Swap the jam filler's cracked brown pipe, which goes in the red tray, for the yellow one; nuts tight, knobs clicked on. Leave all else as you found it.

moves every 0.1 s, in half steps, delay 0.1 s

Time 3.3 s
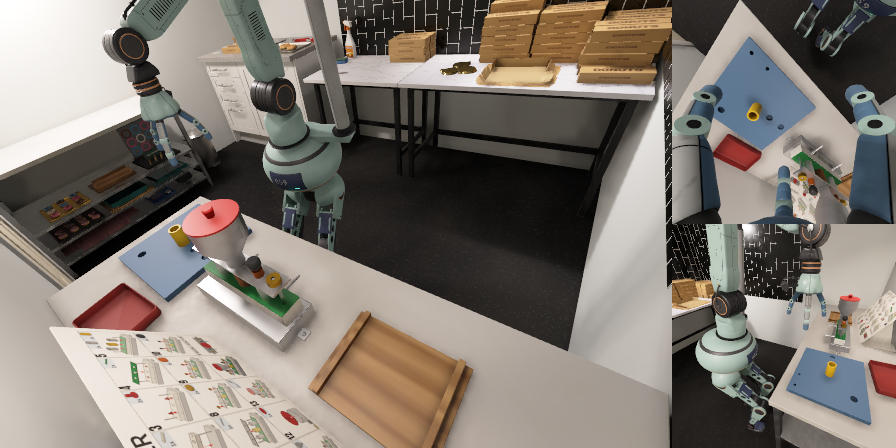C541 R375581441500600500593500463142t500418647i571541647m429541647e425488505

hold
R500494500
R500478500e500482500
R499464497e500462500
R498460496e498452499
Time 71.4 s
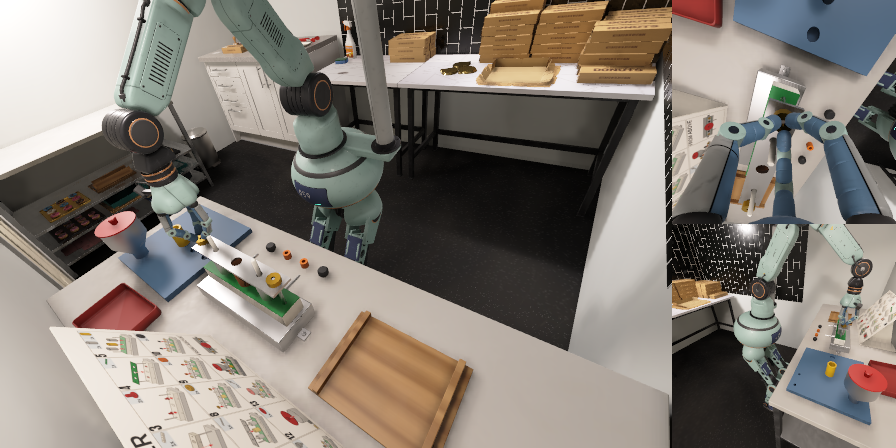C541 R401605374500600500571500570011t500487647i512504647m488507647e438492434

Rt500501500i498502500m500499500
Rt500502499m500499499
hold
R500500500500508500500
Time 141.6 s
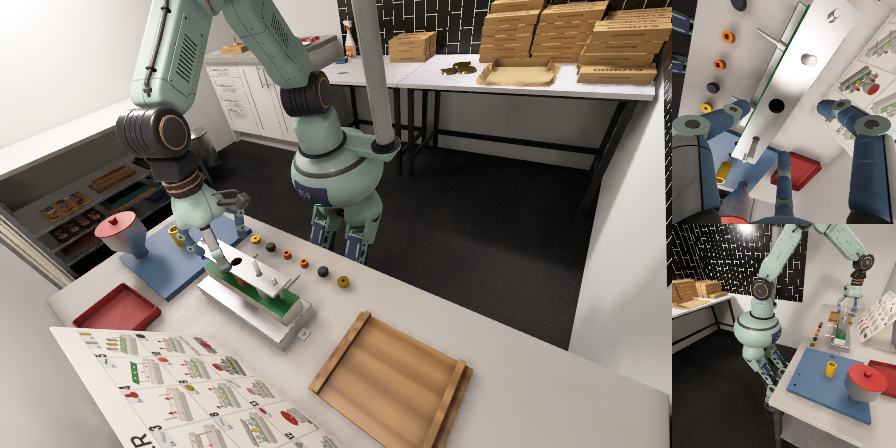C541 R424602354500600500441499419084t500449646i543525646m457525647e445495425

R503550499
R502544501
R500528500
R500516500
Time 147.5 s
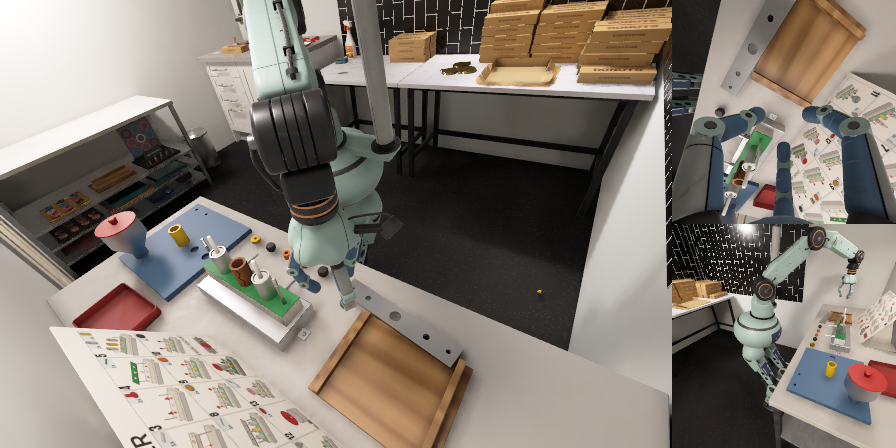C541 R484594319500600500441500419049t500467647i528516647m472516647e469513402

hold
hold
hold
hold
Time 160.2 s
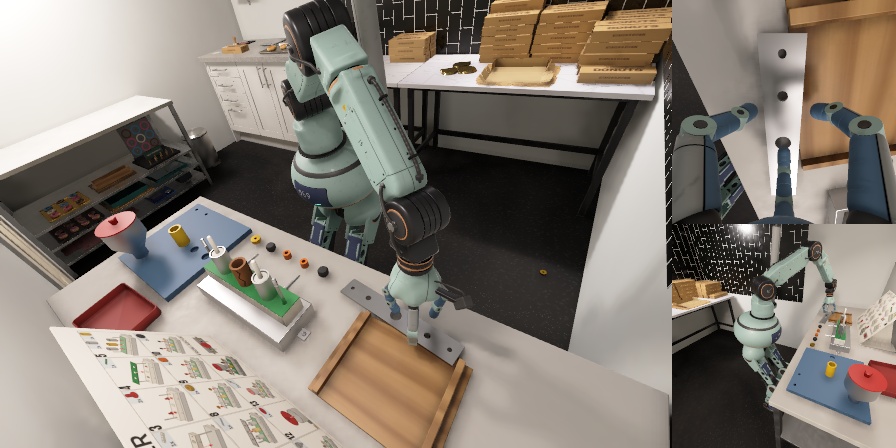C541 R515641328497600491404495472068t500458647i536521646m464521646e488526397

R498520499
R498518499
R500514500
R502508501
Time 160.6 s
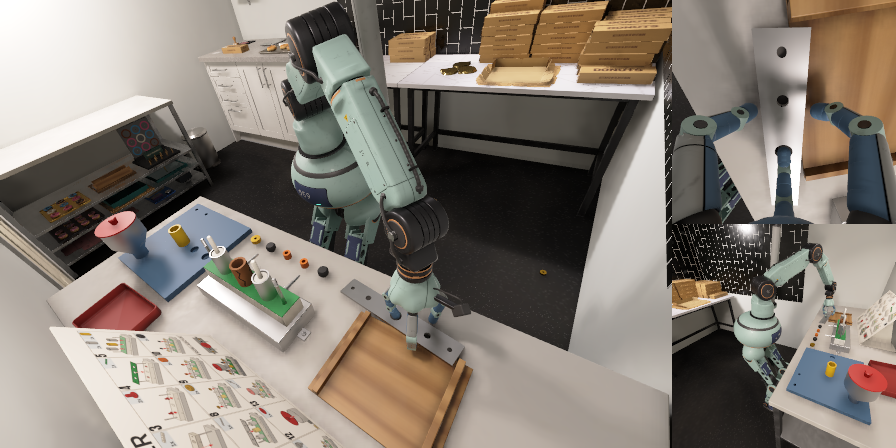C541 R515645328497600491404495473068t500458647i536521646m464521646e488528395

hold
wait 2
Rt500512500i490494500m510494500
hold
Rt500508500i493496500m506496500
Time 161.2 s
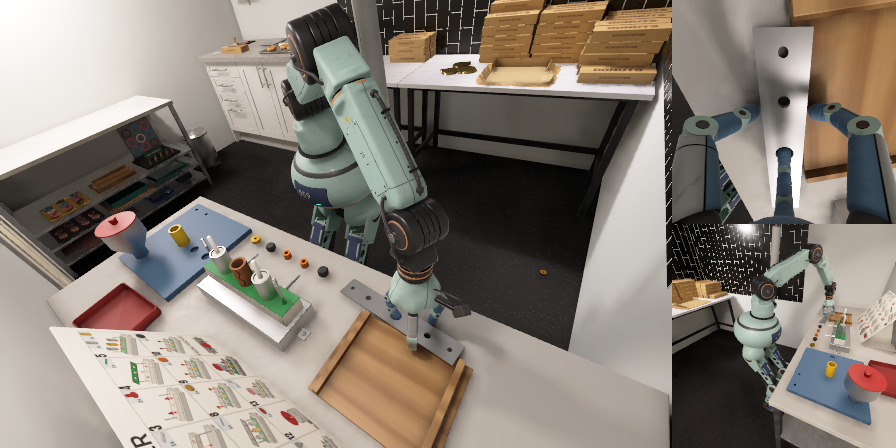C541 R515645328497600491404495473059t500463647i533519646m467519647e488529395

Rt500504498i493496498m507495497
Rt500510496i485491494m516490494
Rt500516494i478488491m522487491
Ri480489492
Ri483489494
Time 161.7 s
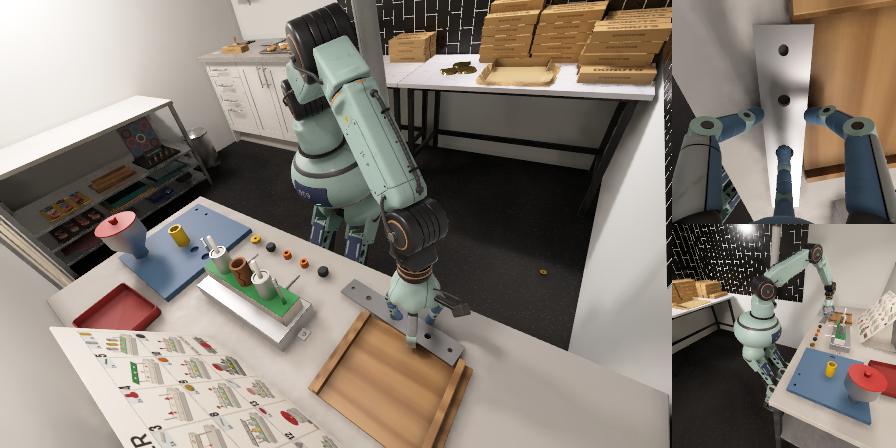C541 R515645329497599490404495473051t500467646i527518645m470517646e488529395

R501506498t500508498i488491496m515491495
Rt500508497i488490495m512493495
Rt500509497i487489495m513492495
Rt500508497i489490495m511494496
R501506498t500501500i498495499m502499500
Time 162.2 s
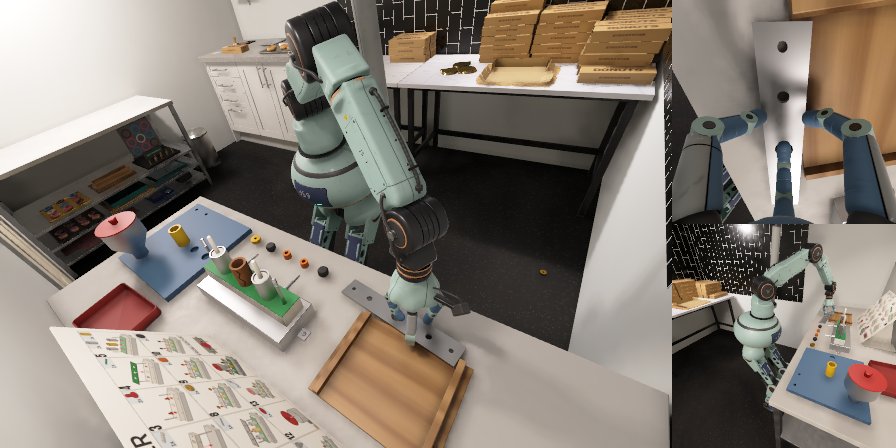C541 R515645329497600490404495473044t500469645i525518645m475514644e488528395

Rt500492501i508501501m492505502
Rt500489502i512503502m489507503
R501498498t500487502i513504502m487508503
R500482500t500491501i509504501
R495470501502490501500t500497500i503502500m497502500
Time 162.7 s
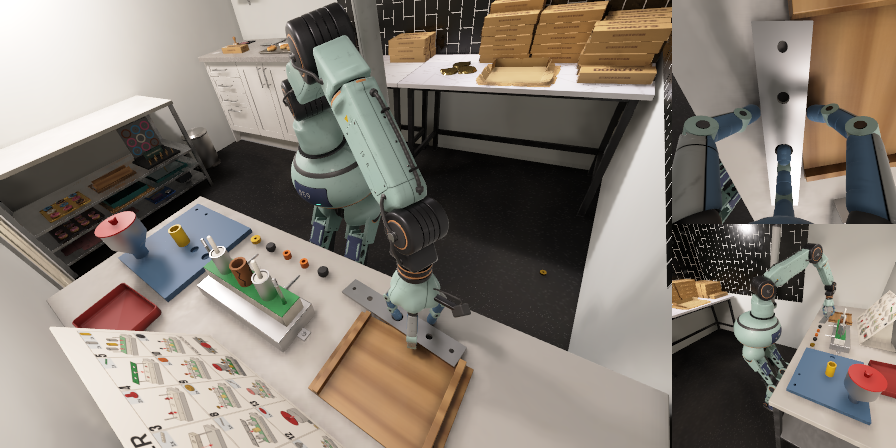C541 R515645328497600491404495473064t500460646i534520646m466520647e488528395

R488472505502472504500t500501500i500501500m500500499
R482478503504456505500i499500500
R476484505507446508500
R475488507507448508500
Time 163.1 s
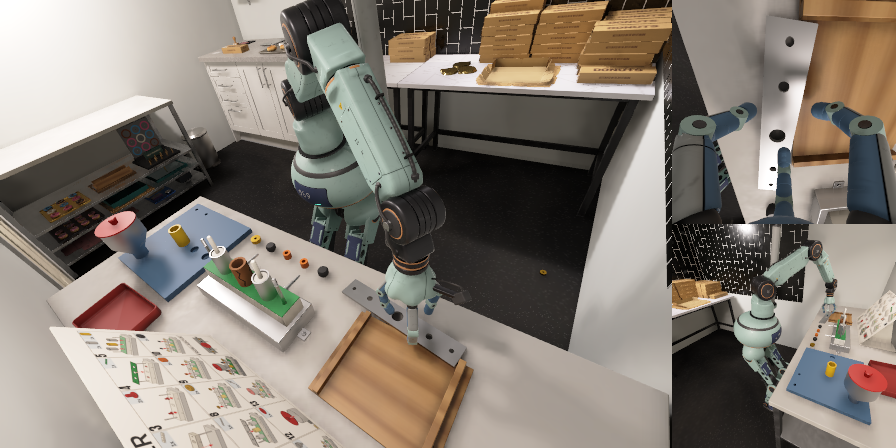C541 R513639329497600492411493455070t500457647i537522647m463521646e486524397

R480490507506456506500
R486494504502470504500
R495498501
hold
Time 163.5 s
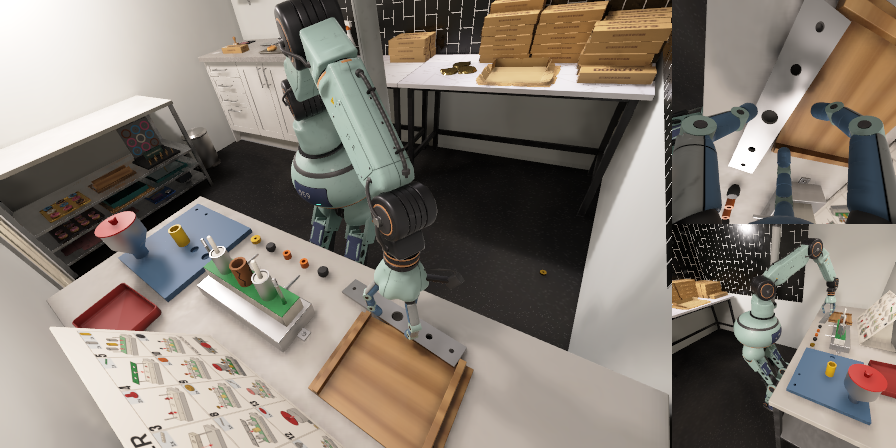C541 R508637330494600494430491429069t500458647i537521647m463521646e484523398

hold
Rt500498501i501501501m498501501
Rt500489503i509505503m490506503
Rt500478503i522512503m478513503
Rt500468500i529517500m471517500
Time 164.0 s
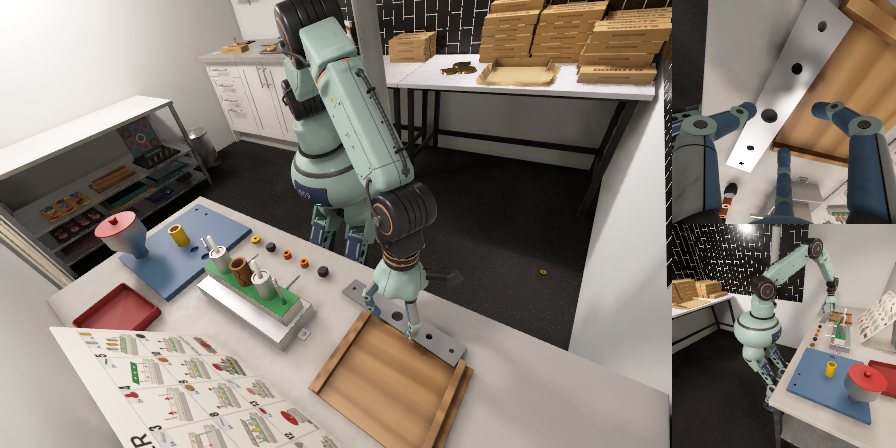C541 R508637330494600494431491428075t500454648i539523648m461523647e484522398

Rt500471497i525515497m475514497
hold
Rt500491498
Rt500497499i502501499
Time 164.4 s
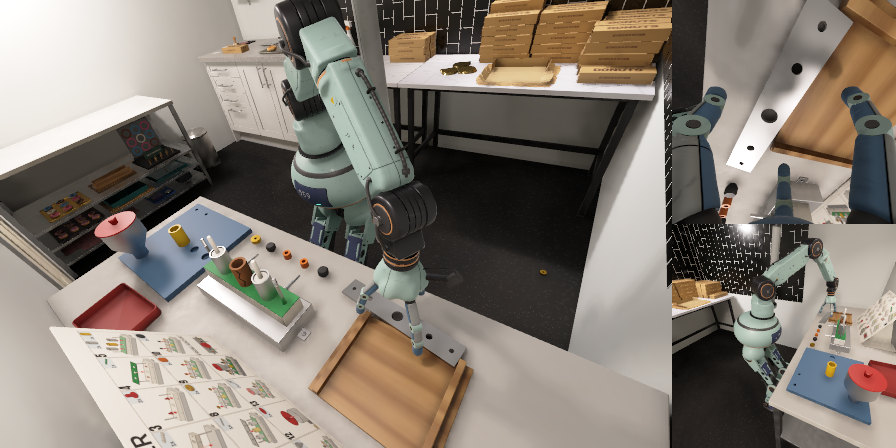C541 R508637330494600494431491429142t500420647i569540648m431540647e484522398

Rt500500499
Rt500514500i490494500m511494500
hold
Rt500512500i491494500m510494500
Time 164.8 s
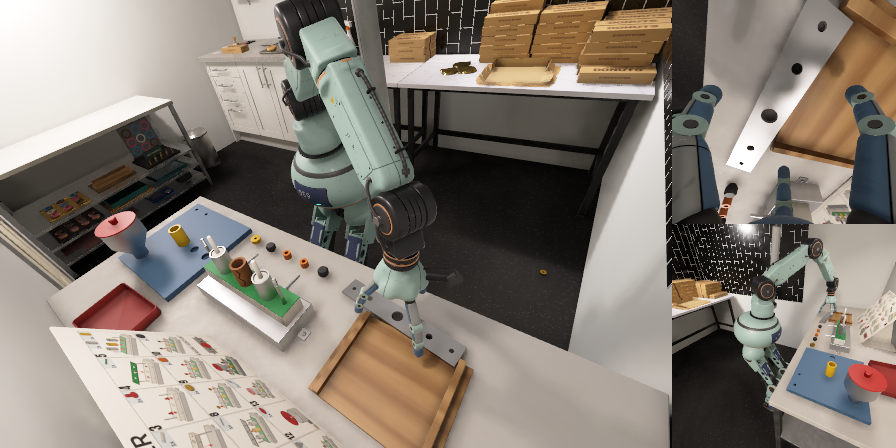C541 R508637330494600494431491429142t500421647i568540647m432539647e484522398

Rt500507499i492495499m509495499
Rt500505500i491495500m510494500
Rt500505500i491495500m510494500
Rt500505500i490494500m511494500
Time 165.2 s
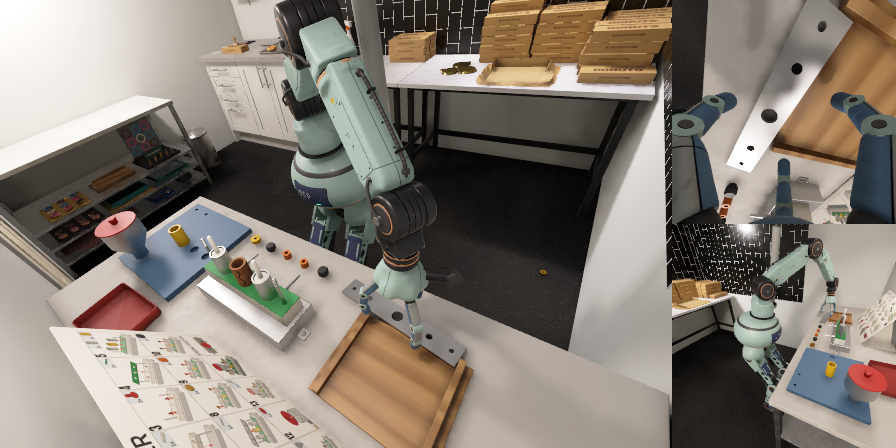C541 R508637330494600494431491429115t500434646i557533647m444532647e484522398

Rt500507500i491495500m509495500
Rt500508500i492496500m504498500
Rt500509500i496498500m503498500
Rt500509500i497498500
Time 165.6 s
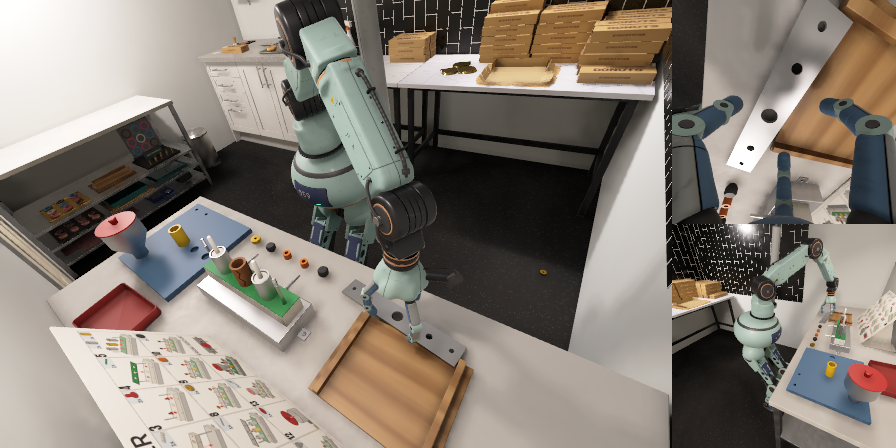C541 R508637330494600494431491429091t500442647i545526647m456525647e484522398

Rt500501500i494497499m507496499
Rt500500501i499499500m501500500
Rt500504500i495497500m505498500
Rt500503500i502501500m497502500
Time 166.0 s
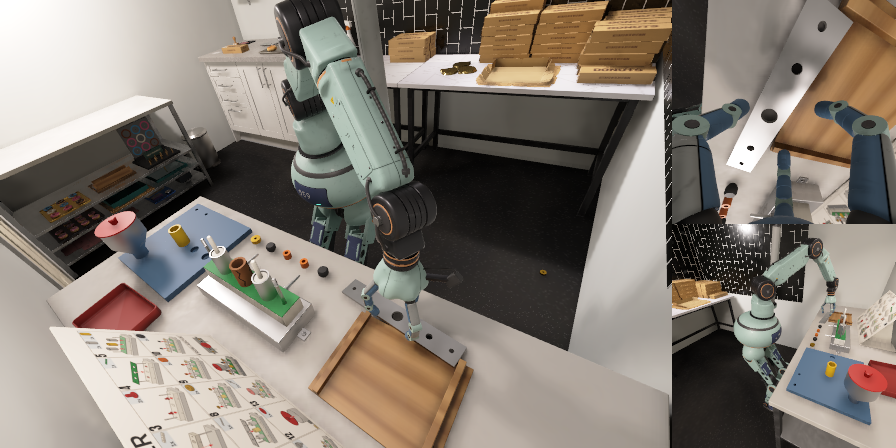C541 R508637330494600494431491429081t500448647i540524646m460523646e484522398

Rm498501500
hold
hold
hold
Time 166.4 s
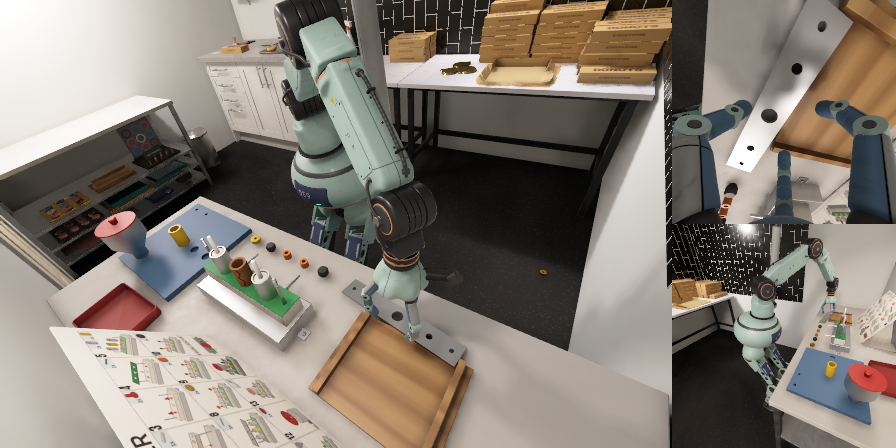C541 R508637330494600494431491429081t500451647i542524646m458524646e484522398

hold
R504500498500506500500t500510494i490494491m510494491
R506500497499514497500t500512492
R508502498499518497500t500511492i493496494m507496494
R508502498498520499500t500505496i499499500m501499500
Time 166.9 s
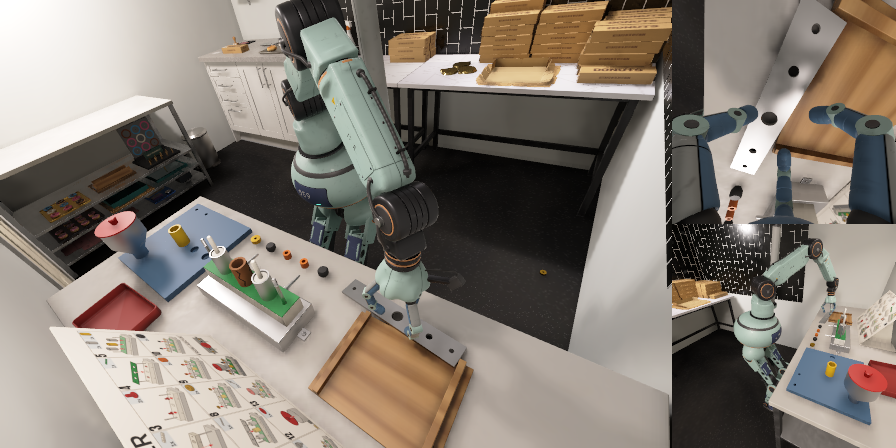C541 R509637330495600494426492434060t500461641i533519639m468519639e485523397

R511502497497520498500t500504500i495497500m505497500
R511500497498520496500t500499500i498499498m501499498
R511500497498520496500t500501501i496498499m504498499
R509502496498520496500t500506499i491495496m509495496
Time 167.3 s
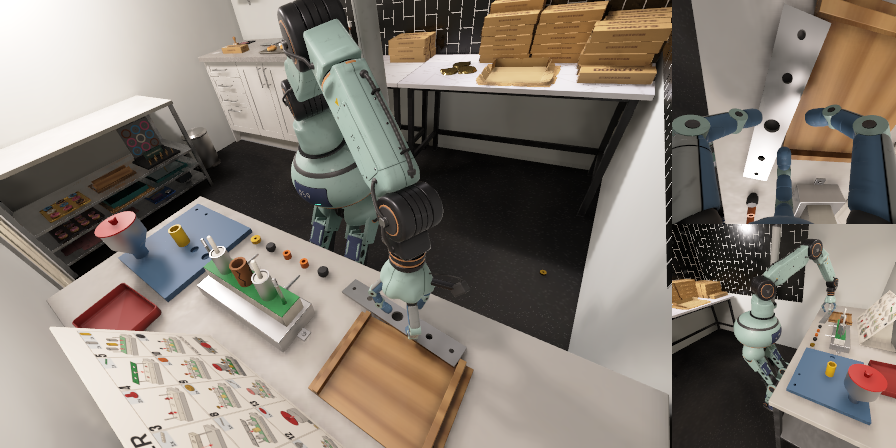C541 R512637329496600493416492446054t500464639i530517638m470517638e486524397

R509502496498518496500t500500499i501500500m499500500
R511502497499520497500i503502500m497502500
R511500497499520497500t500496499
R511500497497520498500i503502500m497502500
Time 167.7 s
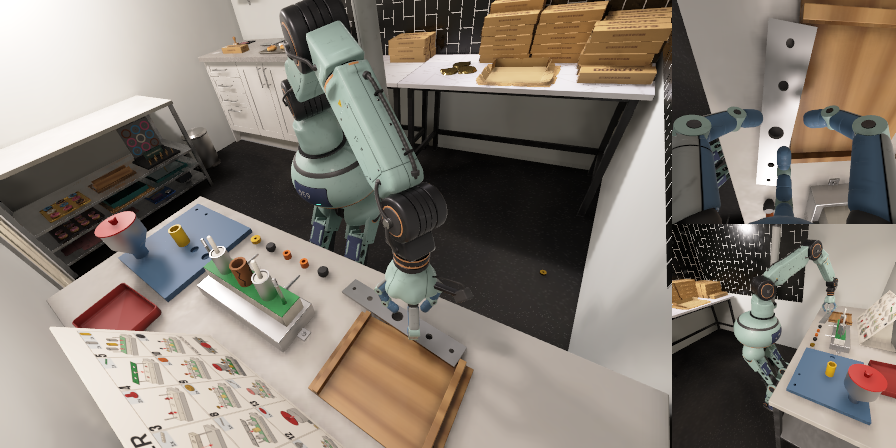C541 R514638329497600492409494459052t500465638i529517637m471517637e486524397

R508502498497518498500
R508502498499516497500t500501499
R504500498499510497500t500500499
R501500498t500499500
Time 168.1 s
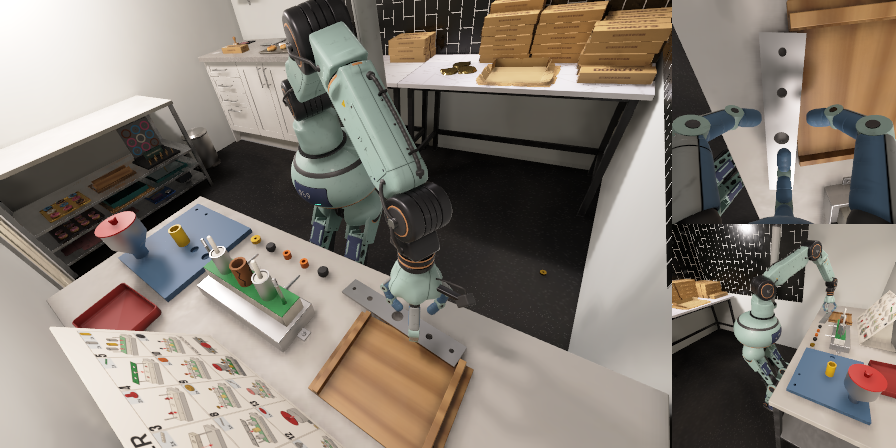C541 R516638328497600491404495471055t500465637i531518637m469518637e487525397

R500500500t500499501
hold
hold
R491500508502500504500t500499502i504502505m496502505
R480502519506502506500t500496505
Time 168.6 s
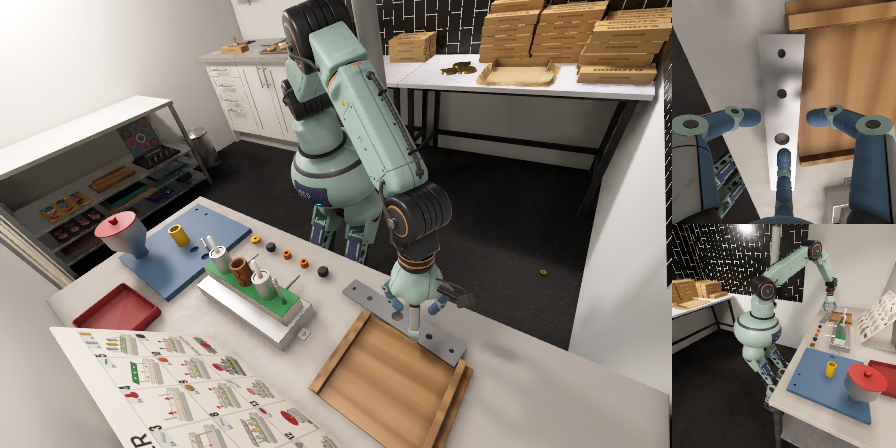C541 R516638328497600491404495472056t500464638i531518637m469518637e487525397

R473502526507502508500
R469500530508500509500
R468500532510500510500
R467502529510500510500
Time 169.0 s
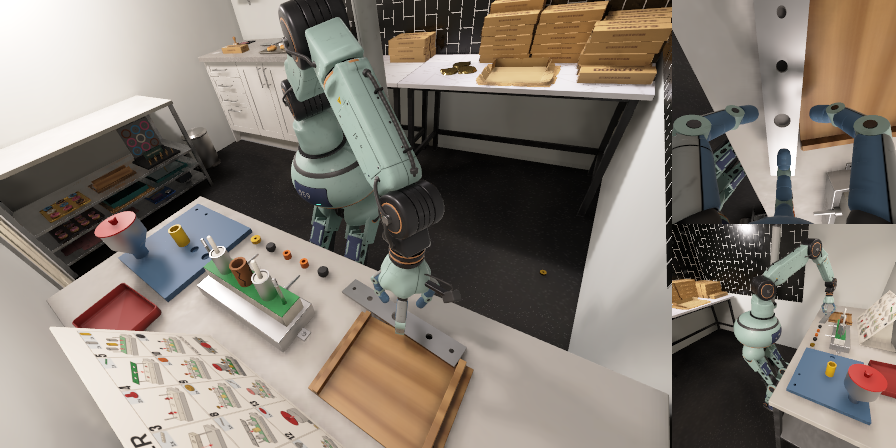C541 R509638334491600497404491472065t500460643i535520642m465520642e486523398

R471508527508500509500
R478514522507500508500
R488520514506500506500
R494522506
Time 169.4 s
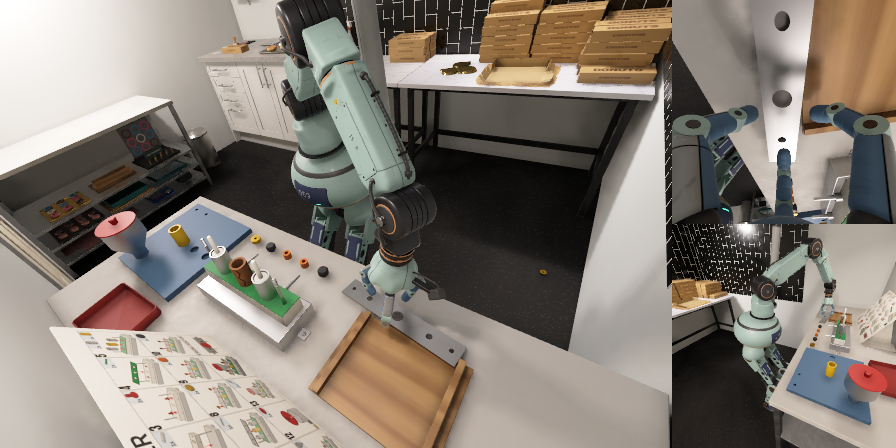C541 R503640340485599502405486471065t500460643i535520642m465520642e485522398

R499514502
hold
hold
hold
R500506500
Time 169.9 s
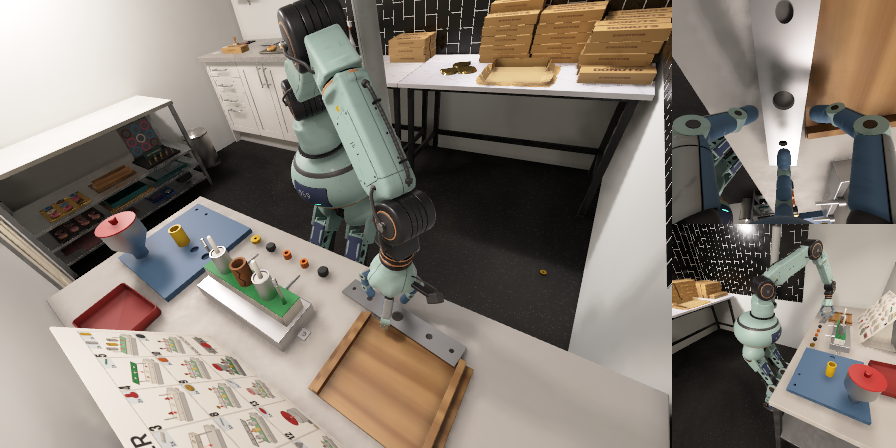C541 R503643340484599503405486471065t500460643i535520642m465520642e486524397

R500512500
hold
hold
hold
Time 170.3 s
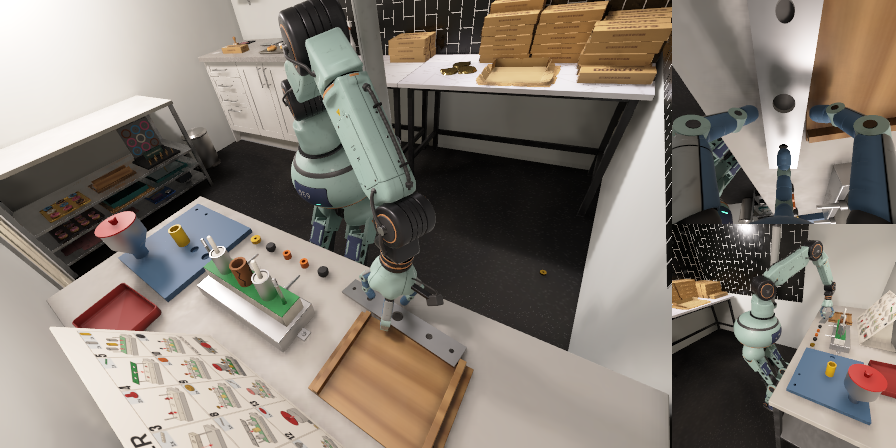C541 R503644340484599503405486471065t500460643i535520642m465520642e486525396

R500504500
R500508500
R500512500
R500510500
R500500500
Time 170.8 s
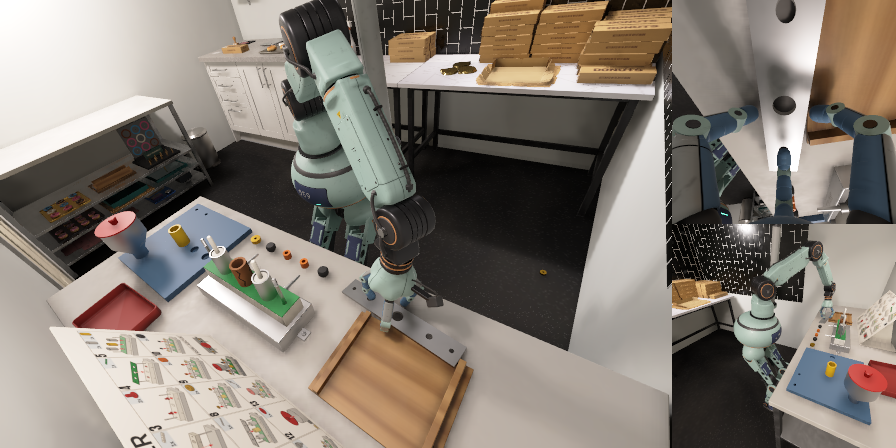C541 R503646340484599503405486471064t500460642i535520642m465520642e486526396

hold
hold
hold
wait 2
Ri501500501
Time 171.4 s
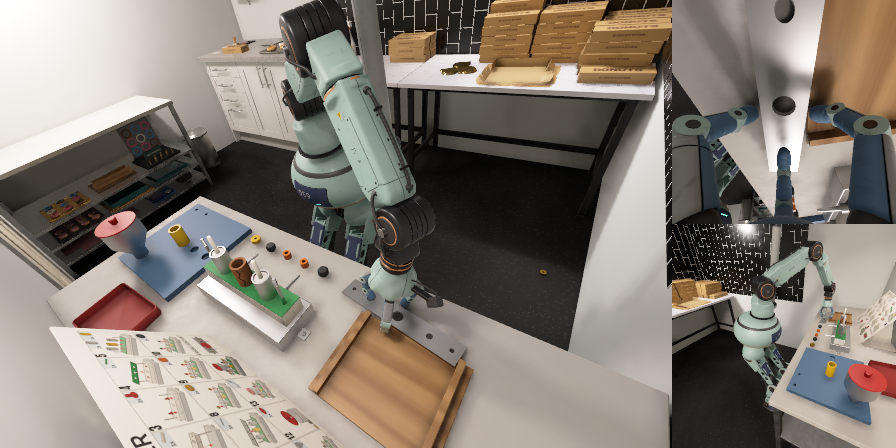C541 R503646340484599503405486471064t500460642i535520642m465520642e486526396

hold
hold
R500502500t500501498i500499500
R500504500t500504498i495497499m505497499
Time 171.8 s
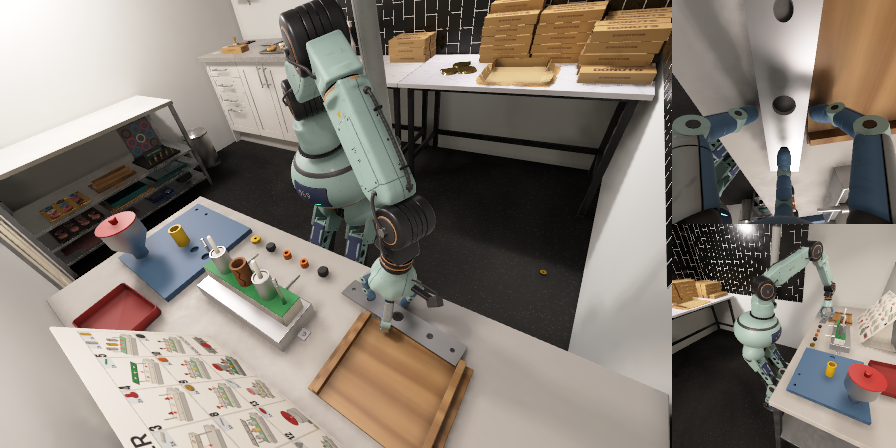C541 R503645340484599503405486471065t500460643i535520643m465520642e486526396

Rt500507498i492495498m508495498
R499504502t500504499i494497499m506497499
R499506502t500504499i494497498m504497498
R499506502t500501499i497498499m501499499
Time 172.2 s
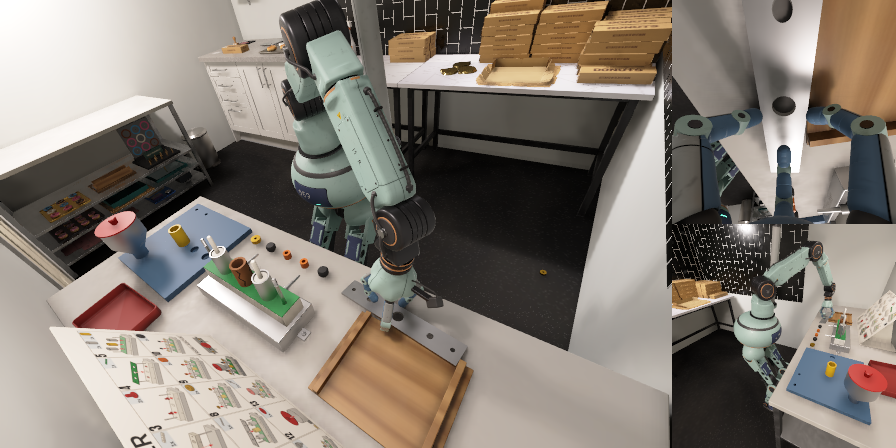C541 R503646340484599503405486471053t500465640i531518641m471516641e486526396

R499506502t500501499i497498499
R499506502t500501499m501500499
R499508502i497497499
R499508502t500502499
R499508502i496497499m500500499
Rt500502499i496497499m500500499
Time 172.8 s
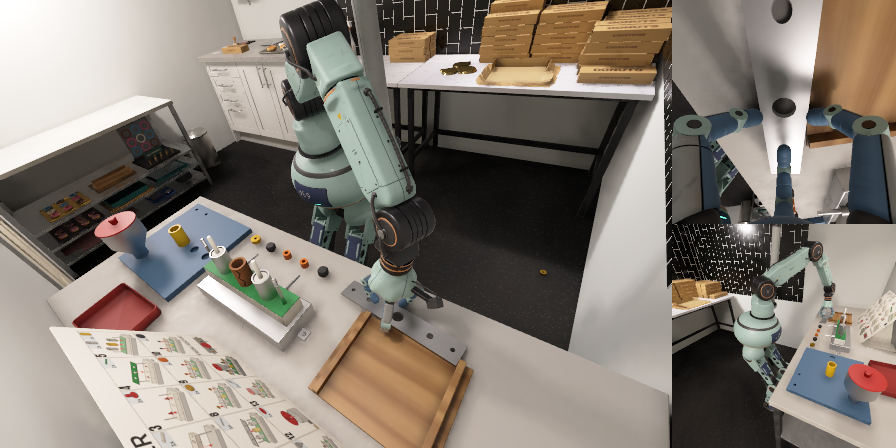C541 R503646340484599502405486471051t500465639i531518640m473516639e486526396

Rt500502498
Rt500503498i496496499m501500499
hold
Ri496496498m501500498
Rt500502499
hold
Rt500502498i496496498m500499499
Rt500503498
hold
Ri495495498m500500499
Rt500503498
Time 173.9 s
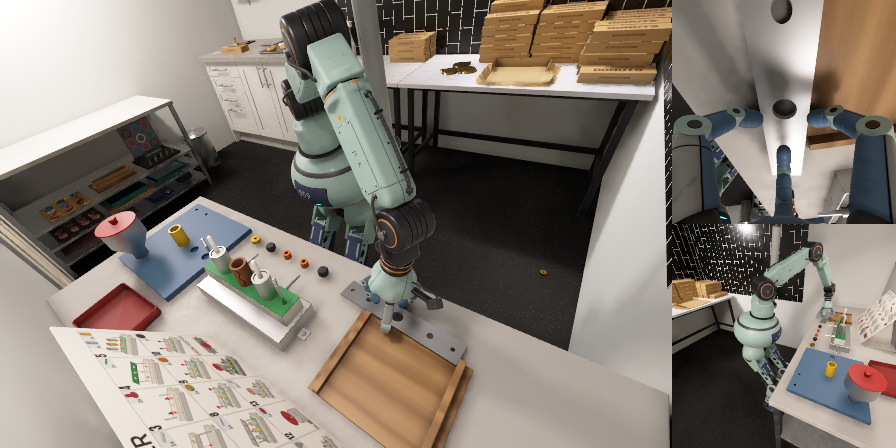C541 R503647340484599503405486471049t500466636i530518637m475514635e486527396

Ri495495498
R499502502500502500500
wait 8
R500498500
R500494500
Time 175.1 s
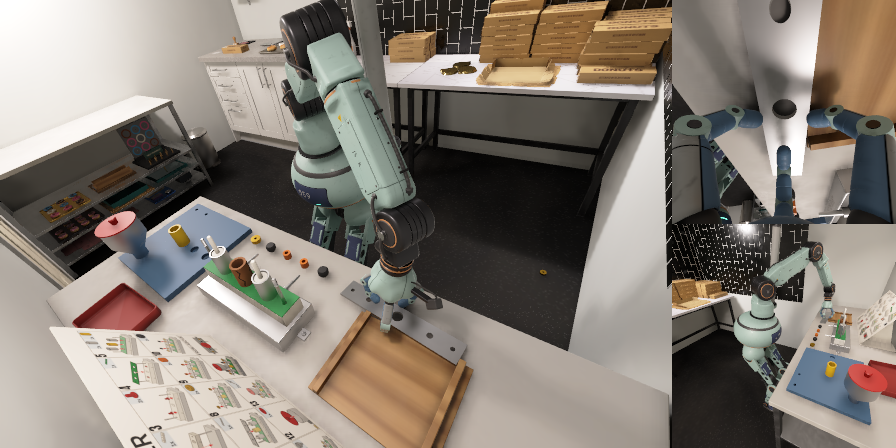C541 R503647340484599503405486472050t500466636i530518637m475514635e486526396

R500492500
R500490500t500507495i492494494m504498496
R500488500
R500490500t500506496i491494494m505497496
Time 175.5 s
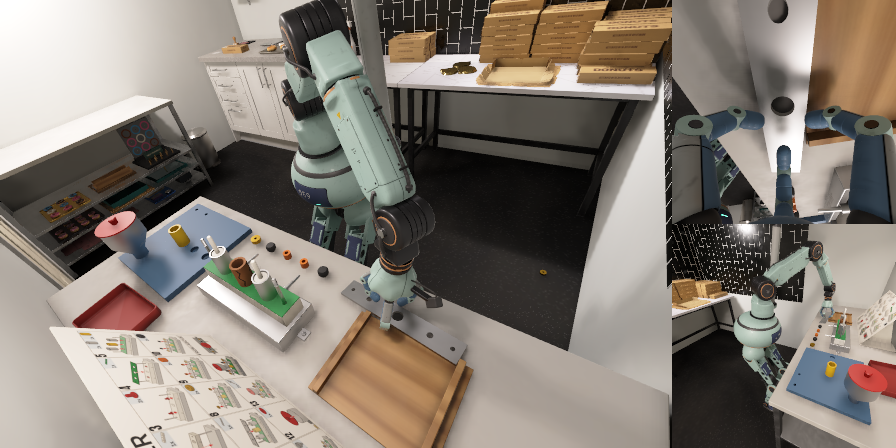C541 R503645340484599503405486472042t500470633i526515634m477513633e486526396

R500496500t500505498i494497496m505497497
Rt500499502i502502502m497502502
Rt500499502i503502502m496502502
Rt500497502i505503502m495503502
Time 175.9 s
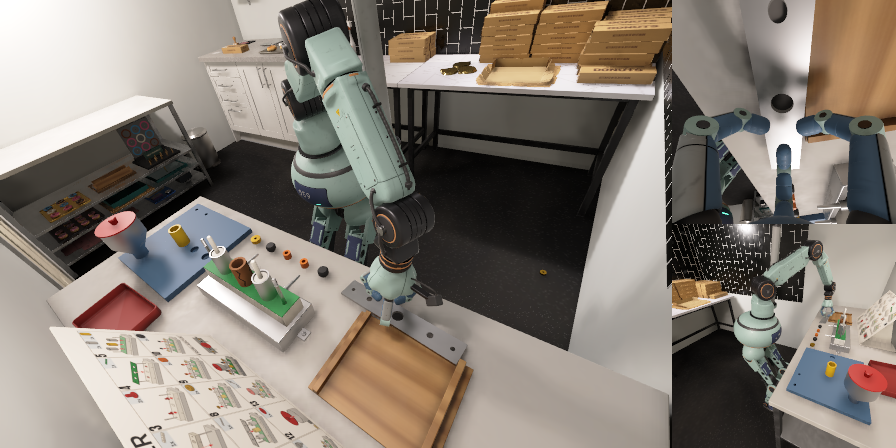C541 R503644340484599503405486472034t500474631i521512631m479512631e486525396

R500496500
R500484500
R500474500
R500470500
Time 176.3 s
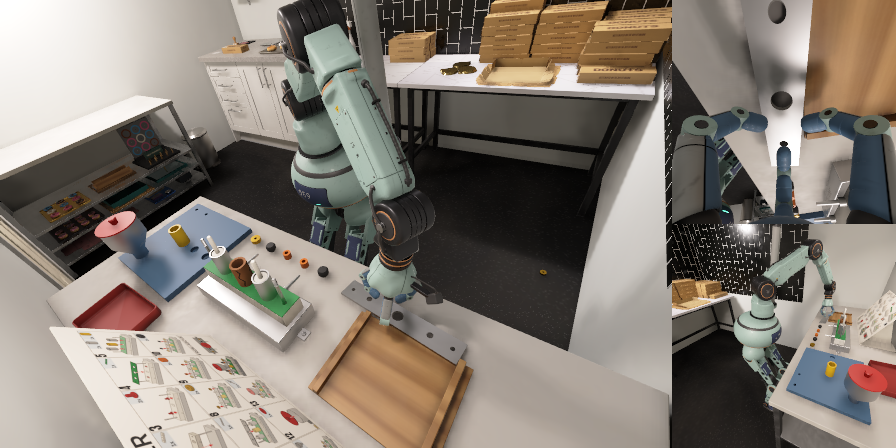C541 R503642340484599503405486472041t500472633i525514632m475514632e485524397

R500474500
hold
hold
hold
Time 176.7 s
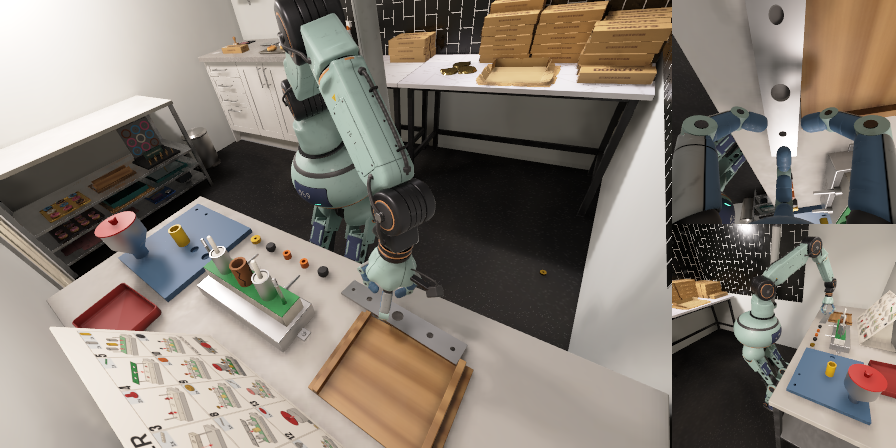C541 R503638340484599503405486472041t500472633i525514632m475514632e485521399

hold
Rt500499501i500500501m499500501
Rt500491507i507504508m493504507
Rt500477513i523513515m477514515
Rt500458514i537521514m463522514
Rt500459507i534520507m465520507
hold
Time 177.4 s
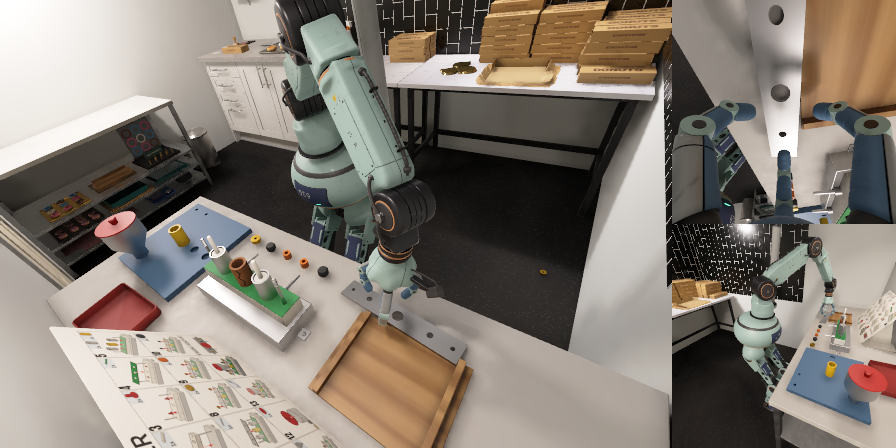C541 R503638340484599503405486472088t500449646i545526647m455526647e485521399

Rt500486498i513507498m487507498
hold
Ri504502499
Rt500499500
